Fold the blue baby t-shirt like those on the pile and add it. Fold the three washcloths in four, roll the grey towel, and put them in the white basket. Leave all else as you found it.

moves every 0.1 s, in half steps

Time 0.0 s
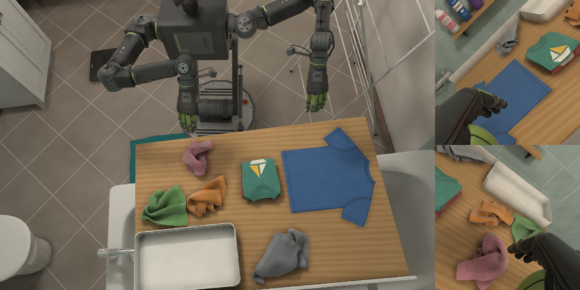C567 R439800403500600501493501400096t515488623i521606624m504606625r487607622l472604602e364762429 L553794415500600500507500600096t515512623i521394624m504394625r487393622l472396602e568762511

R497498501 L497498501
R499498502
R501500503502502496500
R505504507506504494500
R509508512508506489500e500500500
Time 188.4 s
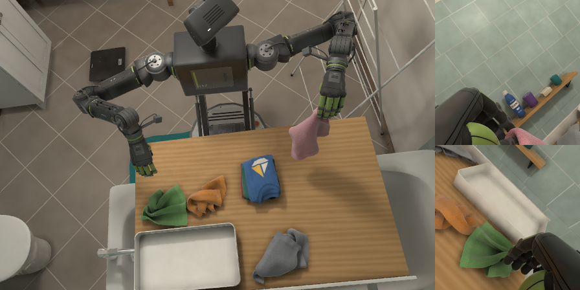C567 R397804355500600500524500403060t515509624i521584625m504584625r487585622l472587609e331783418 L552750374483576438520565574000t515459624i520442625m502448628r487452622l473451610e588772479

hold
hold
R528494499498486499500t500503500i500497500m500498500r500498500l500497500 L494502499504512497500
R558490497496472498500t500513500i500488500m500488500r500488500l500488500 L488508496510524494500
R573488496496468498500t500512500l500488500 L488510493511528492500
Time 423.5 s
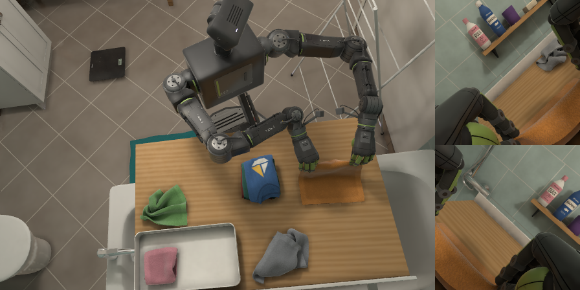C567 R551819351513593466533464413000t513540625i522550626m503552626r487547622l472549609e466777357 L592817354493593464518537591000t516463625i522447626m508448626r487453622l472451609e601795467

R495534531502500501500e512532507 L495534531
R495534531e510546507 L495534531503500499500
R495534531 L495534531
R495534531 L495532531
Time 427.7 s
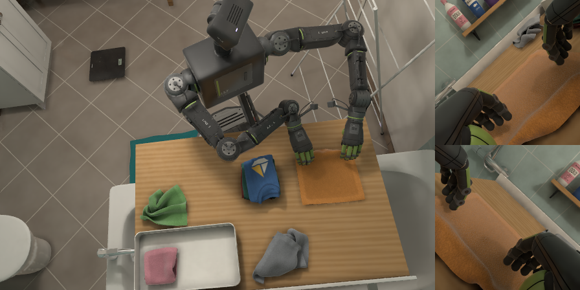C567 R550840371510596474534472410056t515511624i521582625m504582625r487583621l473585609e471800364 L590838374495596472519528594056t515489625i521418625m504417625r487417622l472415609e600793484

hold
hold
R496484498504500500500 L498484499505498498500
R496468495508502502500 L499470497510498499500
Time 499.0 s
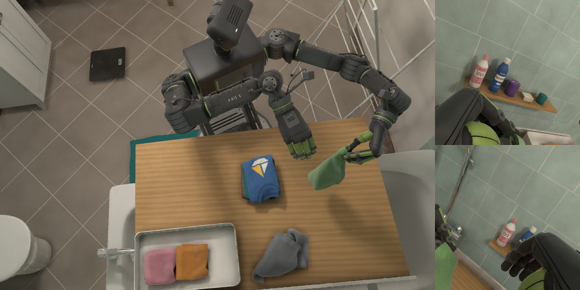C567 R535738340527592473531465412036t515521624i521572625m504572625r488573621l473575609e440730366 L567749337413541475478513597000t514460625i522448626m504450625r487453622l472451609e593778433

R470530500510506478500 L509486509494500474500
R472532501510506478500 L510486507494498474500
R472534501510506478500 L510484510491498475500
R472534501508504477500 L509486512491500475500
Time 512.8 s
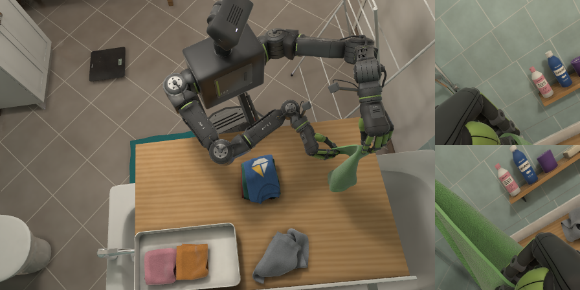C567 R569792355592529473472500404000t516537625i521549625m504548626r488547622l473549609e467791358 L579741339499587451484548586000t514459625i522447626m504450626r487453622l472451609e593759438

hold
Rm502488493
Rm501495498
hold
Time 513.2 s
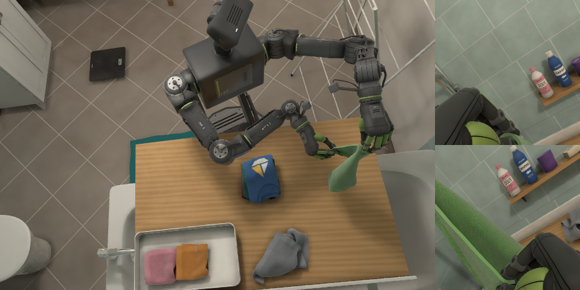C567 R569792355592529473472500404000t515540624i521550626m505540622r488547622l473549609e467791358 L579741339499587451484548586000t514459625i522447626m504450626r487453622l472451609e593759438

hold
hold
hold
hold
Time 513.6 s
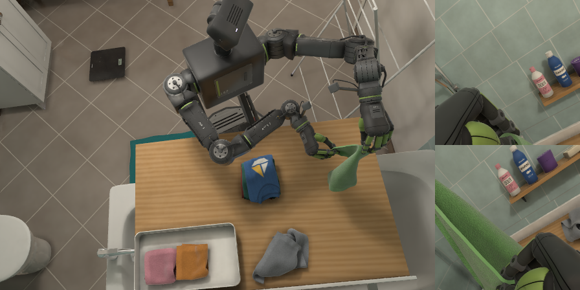C567 R569792355592529473472500404000t515540624i521550626m505540622r488547622l473549609e467791358 L579741339499587451484548586000t514459625i522447626m504450626r487453622l472451609e593759438

hold
hold
hold
hold
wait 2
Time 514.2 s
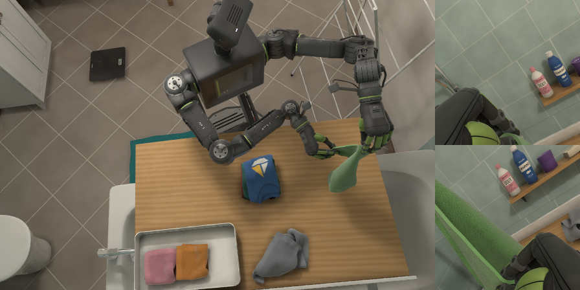C567 R569792355592529473472500404000t515540624i521550626m505540622r488547622l473549609e467791358 L579741339499587451484548586000t514459625i522447626m504450626r487453622l472451609e593759438

R490498501500498504500 L498500504500502500500
R481498501498498508500 L502504505503502499500
R476496503496496512500 L502506508503502499500
R474494502495496513500 L502506508503504499500
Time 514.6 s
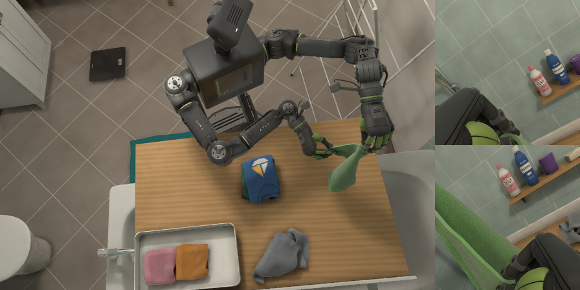C567 R566792355590534474474497404000t515540624i521550626m505540622r488547622l473549609e464790357 L580742339498588452485547587000t514459625i522447626m504450626r487453622l472451609e593760439

R474494502495496513500 L504506509503504499500
R474494502495494513500 L506506510503504499500
R471492503494494515500 L506508510503504499500
R470490502494494515500e478474486 L506510510503504499500
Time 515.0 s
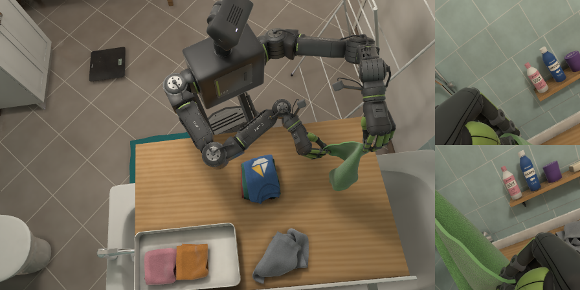C567 R561791356587543476478491403000t515541624i521550626m505540622r488547622l473549609e460788354 L582744341497589454488545588000t514459625i522447626m504450626r487453622l472451609e594761441

R470488500493494517500 L507510513503506499500
R470486500494494520500 L507510513503506499500
R472484501494492520500 L507510513504504500500
R472482501495492518500 L507510513505504498500
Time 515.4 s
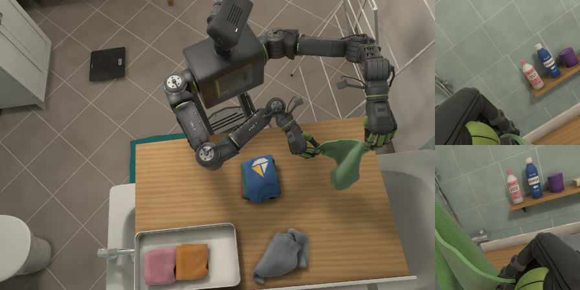C567 R555789356582554479485483402000t515541624i521550626m505540622r488547622l473549609e456782351 L584747344496590456492543590000t514459625i522447626m504450626r487453622l472451609e596763443

R472480501492492519500 L508510511505506498500
R473480499492492519500 L509512512503506499500
R476478498494492520500 L509512514503506499500
R477476497493492521500 L509512514505506498500
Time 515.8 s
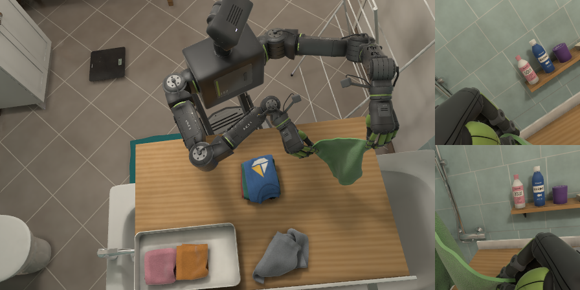C567 R549786355574564480494477403000t515541624i521551626m504540622r488547622l473549609e451776350 L586750346495591459496541591000t514459625i522447626m504450626r487453622l472451609e597765445

R478474499493492521500e485460499 L509510514505506498500
R479474498494492520500 L509512514504504500500
R481472497494492520500 L509512514504504500500
R483470498491492520500 L509510512503506499500
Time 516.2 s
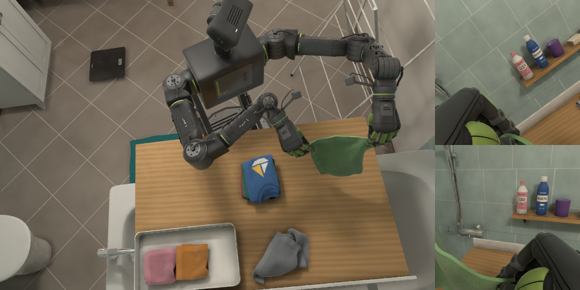C567 R545781355564574481504472404000t515542624i521551626m504540622r488547622l473549609e448768350 L589753349493593463500537593000t514459625i522447626m504450626r487453622l472451609e598767446

R486470497491494520500 L508512511504506497500
R488470496494494520500 L507512513505506498500
R490470497495492518500 L507510513504506500500
R490470497493492517500i497476488 L507510513503504499500
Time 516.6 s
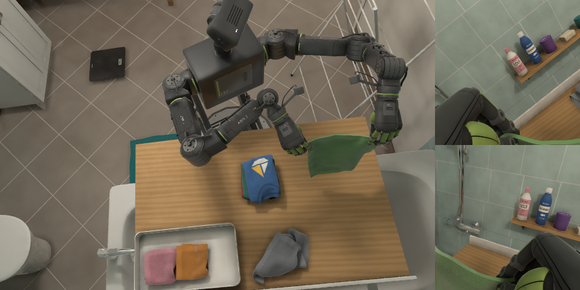C567 R542775354554582480514468406000t515542623i521551626m504540622r488547622l473549609e447762351 L591757352492594466505534594000t514459625i522447626m504450626r487453622l472451609e598768448

R492470498493494517500 L508510511503504499500
R495470497493494517500 L506508510503506499500e502500508
R497472496494494515500 L506508510503504499500
R499472497495494513500t505534480 L506508510503504499500
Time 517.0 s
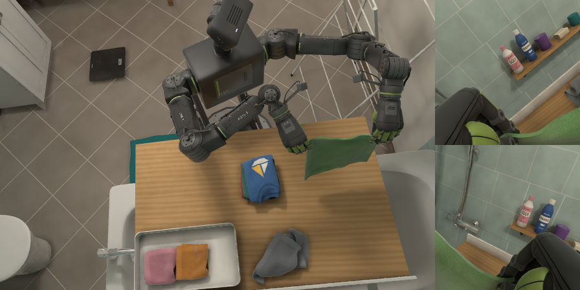C567 R541769352544587478522466409000t515543623i521551626m504540622r488547622l473549609e447756352 L593759354492594468508533594000t514459625i522447626m504450626r487453622l472451609e599769450

R500474500495494513500 L504508509504504497500
R500476500495494513500 L502506508503502499500
R501478498496496512500 L502506508503502499500
R501482498498496508500 L501504507503504499500
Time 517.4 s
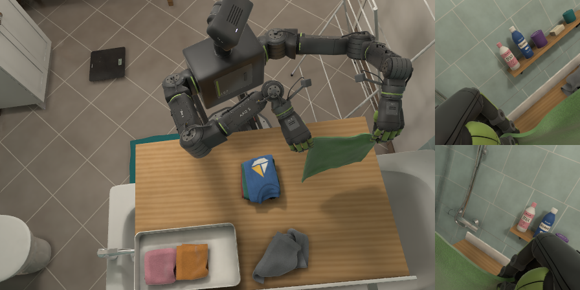C567 R542765352537590477529466411000t515543623i521551626m504540622r488547622l473549609e449752355 L595761356492595470510531595000t514459625i522447626m504450626r487453622l472451609e599769451

R498488499498498504500 L500500504
R497494501499500502500
hold
hold
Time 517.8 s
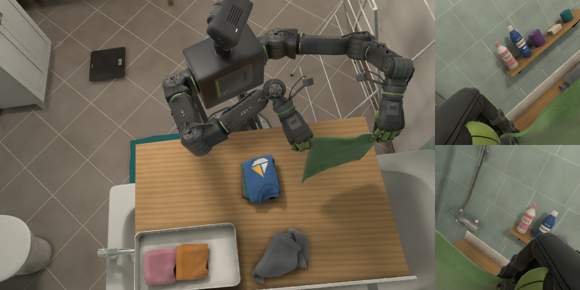C567 R542763352534591477531466411000t515543623i521551626m504540622r488547622l473549609e450751355 L595762356491595471512530595000t514459625i522447626m504450626r487453622l472451609e599770451

hold
hold
hold
hold
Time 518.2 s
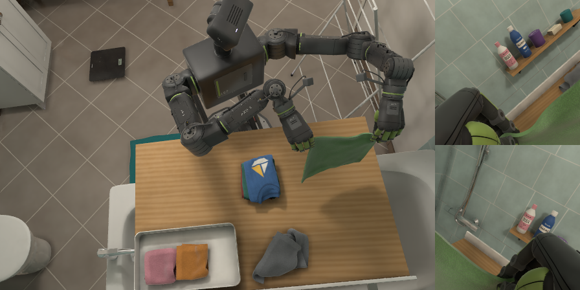C567 R542763352534591477531466411000t515543623i521551626m504540622r488547622l473549609e450751355 L595762356491595471511530595000t514459625i522447626m504450626r487453622l472451609e599770451

hold
hold
hold
R495514502505502503500e501502498 L497514501505498498500
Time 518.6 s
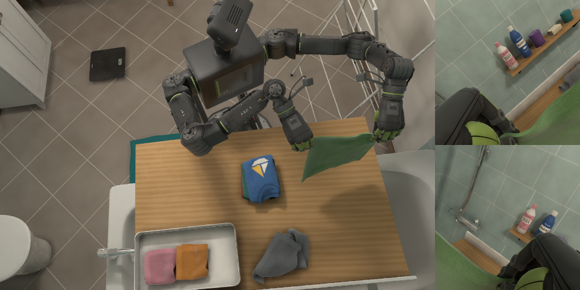C567 R542763352534591477531466411000t515543623i521551626m504540622r488547622l473549609e450751355 L595762356491595471511530595000t514459625i522447626m504450626r487453622l472451609e599770451

R495532502511504506500e505508498 L498532504511496497500
R495538502512504507500 L500540504514496496500
R496538503514504508500 L501540503513494498500
R495538504514506508500 L500538504513494498500
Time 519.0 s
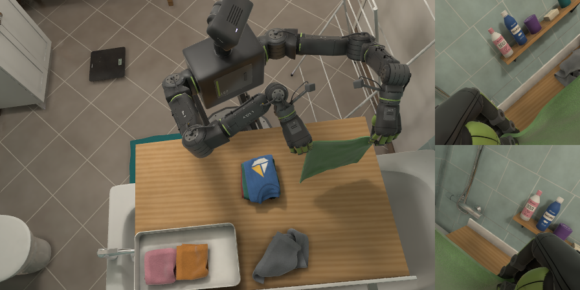C567 R541770352530594483530474408000t515543623i521551626m504540622r488547622l473549609e451753355 L596769357494597479509522597000t514459625i522447626m504450626r487453622l472451609e600771451

R495540504512506507500 L499540506514496496500
R495540504510502503500 L497540505511498497500
R495542504508500502500 L497542505507500499500
R495544504506500501500 L497544505505500498500
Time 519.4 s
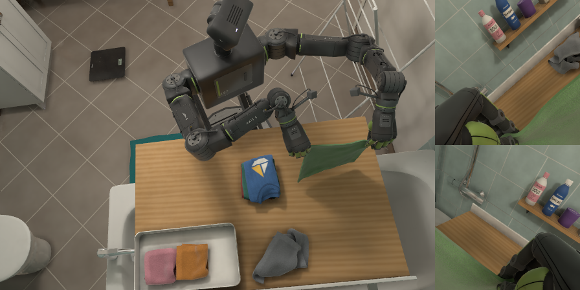C567 R541781353525596491528484405000t515543623i522551626m504540622r488547622l473549609e452759353 L596780358496599487507513599000t514459625i522447626m504450626r487453622l472451609e600774452

R497544505506500501500 L497544505505500498500
R497542501505500503500e497518494 L497542501504500500500
R498540492505500503500 L497538494504500500500
R498532478 L499532481
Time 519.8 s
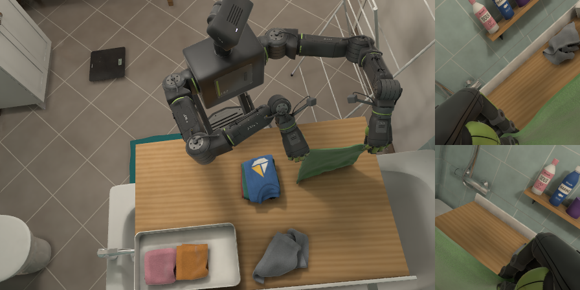C567 R541791353524597495528489405000t515543623i522552626m504540622r488547622l473549609e452763352 L596790358496600491507509599000t514459625i522447626m504450626r487453622l472451609e601777453

R499526468498500499500 L499528468
R499524459 L499524459498500499500
R500520454496500498500 L500520454496500500500e491504470
R500520454496500498500 L500520454496500500500
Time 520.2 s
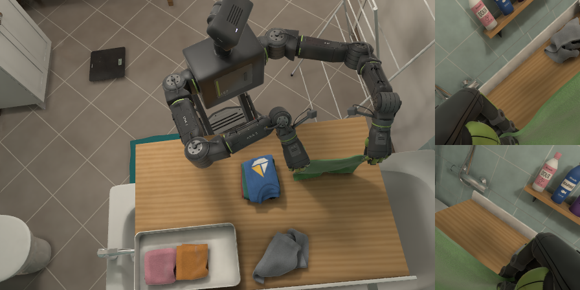C567 R542797344524597494528487405000t515543623i522552626m504540622r488547622l473549609e449768350 L597796349496599490507510599000t514459625i522447626m504450626r487453622l472451609e599779447

R499522459494500499500 L499520459494500499500
R500522462494500499500 L500524462493500501500
R502524462495500497500 L502524462493500501500
R500526462495500497500 L499526463494500499500
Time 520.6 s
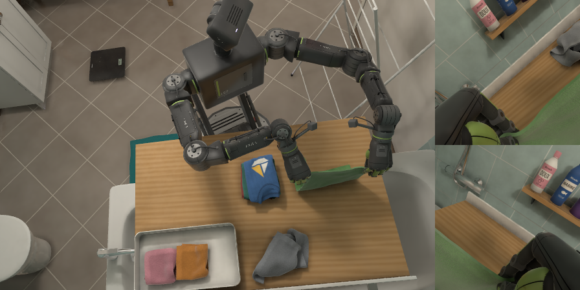C567 R543803335525596490528483405000t515543623i522551626m504540622r488547622l473549609e448772349 L598802340496599486507514599000t514459625i522447626m504450626r487453622l472451609e597781441

R498528462492500498500 L499526463494500499500
R499530463492500498500e495514497 L499528463493500501500
R500530466495500497500 L500530466493498501500
R499532468495500497500 L499534468493498501500
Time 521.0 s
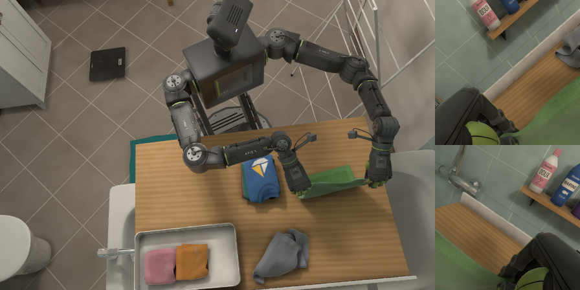C567 R543810326527595486527479406000t515543623i522551626m504540622r488547622l473549609e446775348 L599809331496598481507519598000t514459625i522447626m504450626r487453622l472451609e595785435

R500534466492500498500 L499534468493500501500
R500534466492500498500 L499534468491500500500
R498532470493500496500 L498530470
R498518483 L499518481496500500500
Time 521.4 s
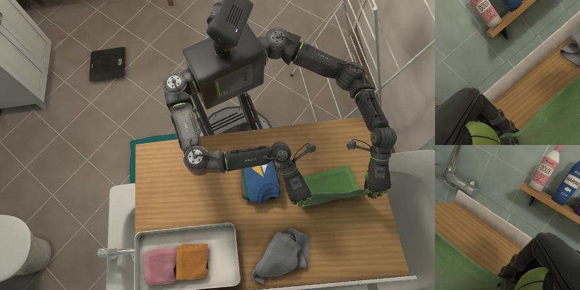C567 R544818319528594481527473408000t515543623i522551626m504540622r488547622l473549609e445781348 L599817323495597477506524597000t514459625i522447626m504450626r487453622l472451609e592790431

R497504494498500499500
R497496501
hold
hold
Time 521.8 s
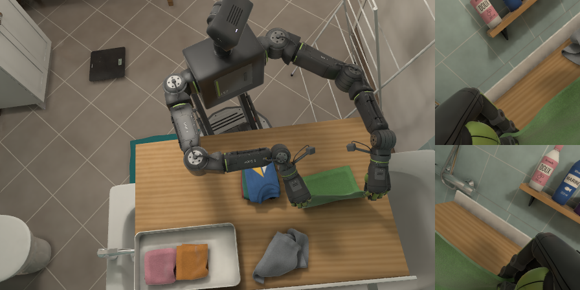C567 R544818318528594480527472408000t515543623i522551626m504540622r488547622l473549609e445781348 L599817323495597475507525597000t514459625i522447626m504450626r487453622l472451609e591790430

hold
hold
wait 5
R496500503499500502500 L495500513498496499500
R498502504496502503500 L495502527494492499500
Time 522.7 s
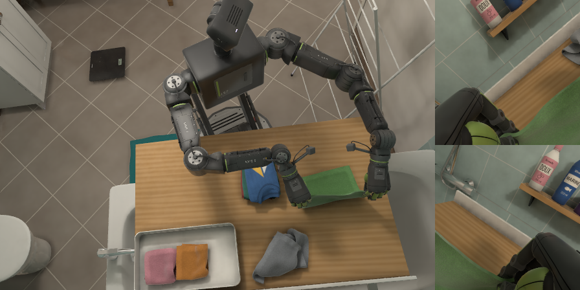C567 R544819318528594480527472408000t515543623i522551626m504540622r488547622l473549609e445781348 L599817323495597475506525597000t514459625i522447626m504450626r487453622l472451609e592790432

R498502508495502504500 L494502533493490501500e522504544
R496504512495502504500 L494502533493492501500
R494508520492500502500 L491504534491496500500
R491512525490502501500 L490508535491498500500
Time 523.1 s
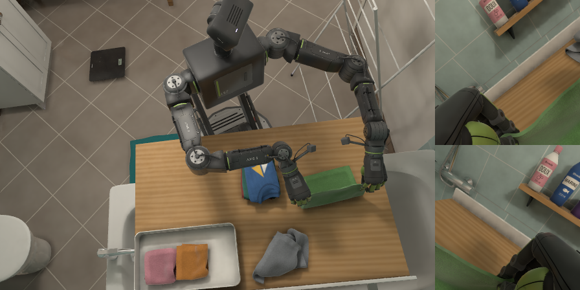C567 R543820320525594475527469409000t515543623i522551626m504540622r488547622l473549609e447782348 L598819330497595469500531595000t514459625i522447626m504450626r487453622l472451609e597792443

R491514529490502501500e510504503 L489510537490500501500
R493514535490502501500e510500503 L489512537490502501500
R493516535490502501500 L490514535491500500500
R492518532490500501500 L489518533491500500500
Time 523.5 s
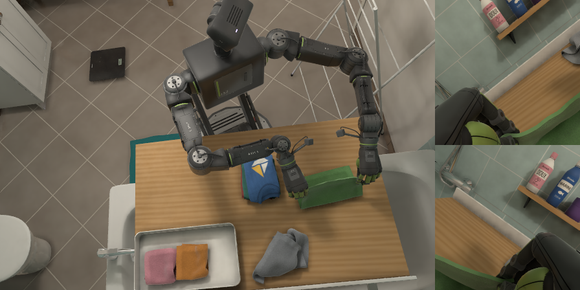C567 R542824327523592468526462411000t515543623i522551626m504540622r488547622l473549609e448783349 L596823338497592462500538593000t514459625i522447626m504450626r487453622l472451609e600795453

R491518529493500501500 L490516531491500500500
R491520529493502501500 L491520529493500501500
R491522529492502502500 L491520529491500500500
R491522529493502501500 L491522529491500500500
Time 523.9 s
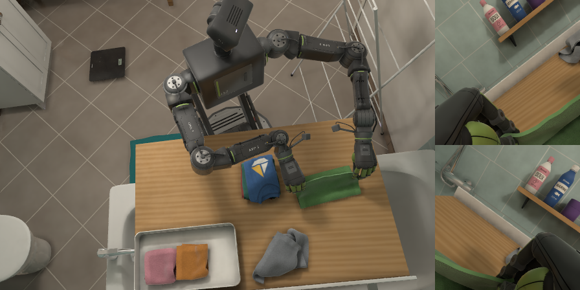C567 R540829333522590462525457413000t515543623i522551626m504540622r488547622l473549609e450786349 L595827344497590456500544590000t514459625i522447626m504450626r487453622l472451609e600797462

R492522527493502501500 L491522529493500501500
R493524526493502501500 L492522527491500500500
R494526524493500501500 L493524526491500500500
R494528524495500502500e516512509 L493528526491500500500
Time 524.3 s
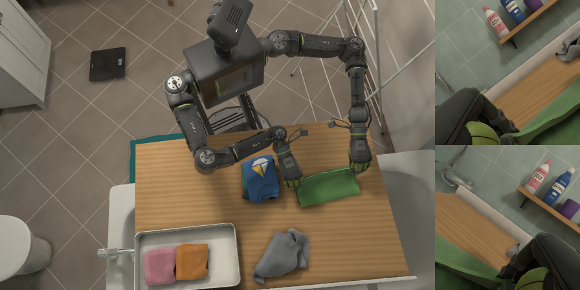C567 R539833338521588458524453415000t515543623i522551626m504540622r488547622l473549609e452790351 L594832349497587451500549587000t514459625i522447626m504450626r487453622l472451609e600799470

R492526523495502502500 L491528525491500500500
R493522521493502501500 L489524524493502501500
R494516515 L493514517495502502500
L496502507497500501500
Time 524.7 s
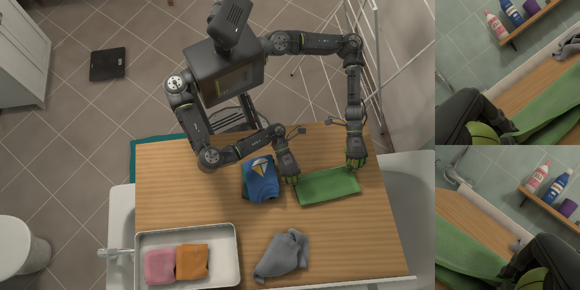C567 R538839342520586453524450417000t515543623i522551626m504540622r488547622l473549609e455793352 L593838354497584445500555584000t514458625i522447626m504450626r487453622l472451609e600800475

R497498501 L496498500
hold
hold
hold
Rt504529484i497480491m500500499r499503501l499503501 Lt505464481i497522490m501509495r500498500l499498500
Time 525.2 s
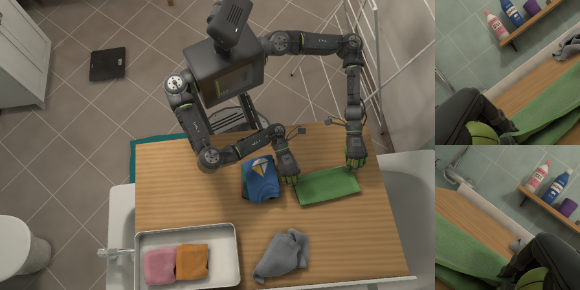C567 R538839342520586454524450417000t515543623i522551626m504540622r488547622l473549609e455793352 L593838354497583445500555584000t514458625i522447626m504450626r487453622l472451609e600800475

Rt501507496i499503500m499516504r499511501l497512502 Lt503486492i498505497m500496498r500492500l498490501
Rt500479501i499522500m499534504r499529502l498526502 Lt501512499i499487500m500485500r499477500l499478501
Rt500470502i500528500m499538505r500529501l500530499 Lt501523500i499481500m500481501r499476500l501478500
Rt501463501i499525497m501529500r501519499l501519499 Lt502526500i500481499m501484500r500483500
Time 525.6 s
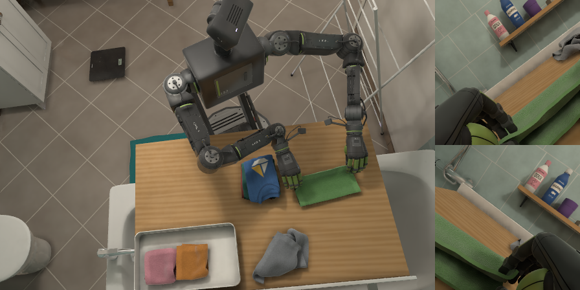C567 R538839342520586454524450417026t515528624i521570627m503569626r486572624l470573612e455793352 L593838354497584445500555584015t515467624i521437626m504437626r487433622l471432610e600800475

Rt500481500i499519496m502518498r501509498l502509498 Lt500516500i500488499m500488500r501492499l501492499
Rt499494500i498512497r501505498l502505499 Lt500504500i500496499m500494500l501495499
hold
Rt500502500
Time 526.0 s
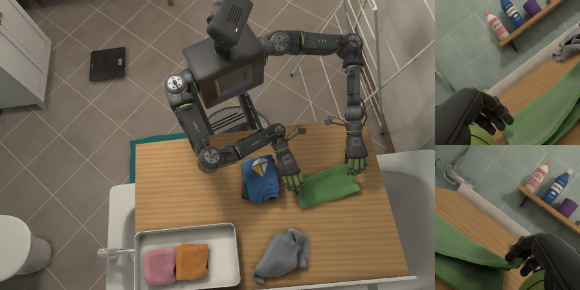C567 R538839342520586454524450417063t515510625i521589623m504588624r488582621l473584610e455793352 L593838354497583445500555584041t515481624i521426625m504425626r488425621l473423609e600800475

Ri499500500m500499500r500501500
Ri499498501m500497500
Ri500497501m500496500
Ri500497501m500496500
Ri500497501m500496500
R498496504i500497501 L498496504
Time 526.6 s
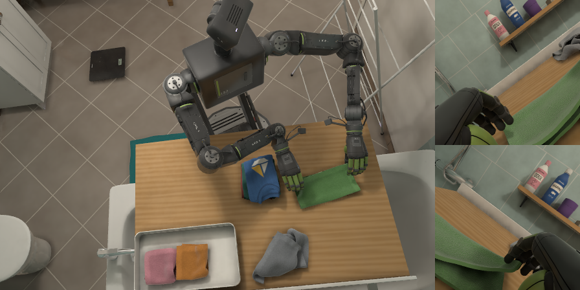C567 R538839342520586454524450417058t515512624i521585625m504584625r488583621l473584609e455793352 L593838354497583445500555584040t515481625i521426625m504425626r488425621l473423609e600800475

R497494510i500497501m501497501 L501494510
R497492514 L503492515
R496492516i500498500 L503492515
R496494512 L501492512
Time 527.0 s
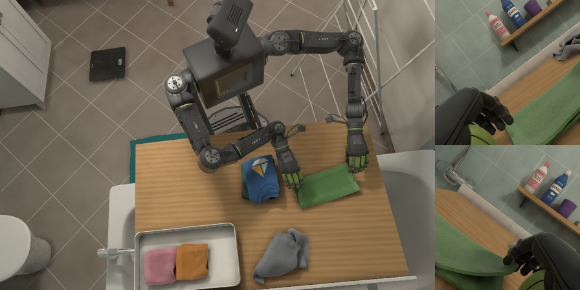C567 R538838345520586453524450417055t515512624i521582626m504581625r488583621l473584609e456793352 L594837357497584445500555584040t515481625i521426625m504425626r488425621l473423609e600798477

R497496505m500501500
hold
L497498501
Rm500502500
hold
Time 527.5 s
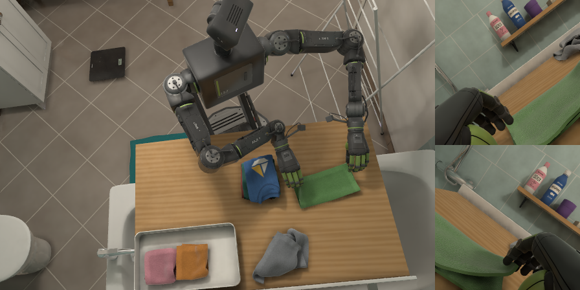C567 R538838345520586454524450417055t515512624i521582625m504581625r488583621l473584609e456793353 L594837357497583445500555584040t515481625i521426625m504425626r488425621l473423609e600798478

Ri500489500m500515500r500514500l501508498
Rm500516501r500515500l501511497
Rm500517500r500513499l500510497
Rm500509499r500508500l499507497
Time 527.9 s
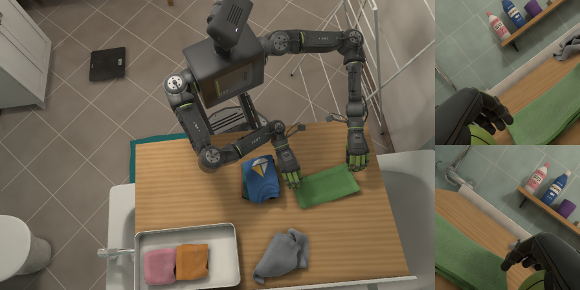C567 R538838345520586454524450417059t515512624i521572625m504599626r488598621l473595606e456793353 L594837357497583445500555584040t515481625i521426625m504425626r488425621l473423609e600798478

Rr500506500l499505498
hold
hold
Rl500502499
Rl500502499
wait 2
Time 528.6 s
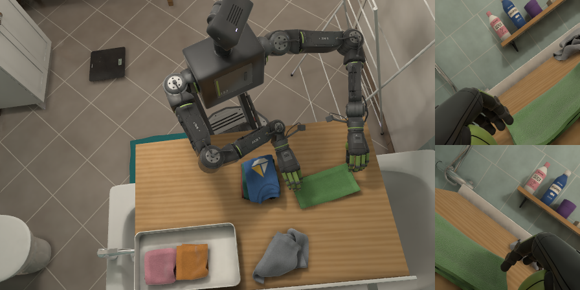C567 R538838345520586454524450417060t515511624i521571625m504602625r488603622l472601604e456793353 L594837357497583445500555584040t515481625i521426625m504425626r488425621l473423609e600798478

R503482499504488505500i500511500m500488500r500488500l500494503 L500484500503498499500t500508500i500492500m500492500r500492500l500495500
R507466499510476510500 L504468497506498497500
R510458499512472511500m500488500r500488500l500494503e476452485 L504462497506500497500l500495500
R510458499512472511500t500499500m500498500r500490500l500491503e475456487 L504464497508500498500l500496500
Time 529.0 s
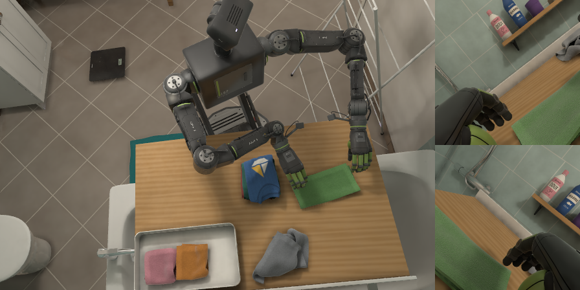C567 R540832345521591463541458419059t515511624i521582625m504589625r488589622l472595607e452786350 L596831357498586449500551586055t515488625i521418625m504418626r488418621l473417609e601796477

R510462499512472511500t500508500i500496500l500489502e476464489 L505466498508498498500
R513468498510472510500t500500501i500501500m500495500r500496500l500497501 L506466497506498497500e503484490
R514480496509472509500t500499500i500501500m500495500r500498500l500497500 L505470496
R514486494505470507500m500495500 L506472494503498499500
